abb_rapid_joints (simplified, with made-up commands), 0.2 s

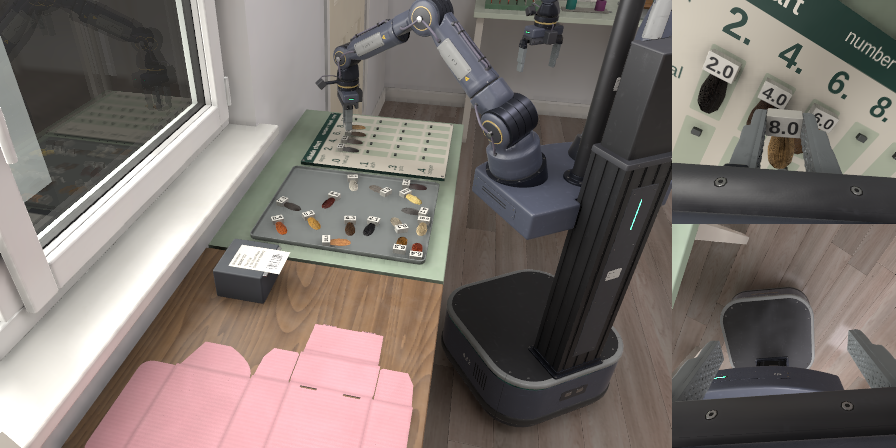R joints -25 11 5 106 -19 74 37, 361 -109 241, 0 0 -100, 0 -100 0, 110. L joints 11 42 -27 71 1 60 49, 517 465 69, -1 0 -100, 98 -18 0, 29. Torso joints 430. Base. Camera -992 1068 815, 77 -29 -58, -35 -94 0
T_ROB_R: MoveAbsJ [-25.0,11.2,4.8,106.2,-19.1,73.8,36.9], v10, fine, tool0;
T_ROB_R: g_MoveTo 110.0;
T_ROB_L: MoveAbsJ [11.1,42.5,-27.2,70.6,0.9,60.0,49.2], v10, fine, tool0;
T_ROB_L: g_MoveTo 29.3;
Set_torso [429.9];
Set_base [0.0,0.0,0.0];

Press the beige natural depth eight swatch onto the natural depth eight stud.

T_ROB_L: MoveAbsJ [10.1,49.1,-22.9,60.6,-1.0,64.0,40.8], v400, fine, tool0;
T_ROB_L: g_MoveTo 19.5;
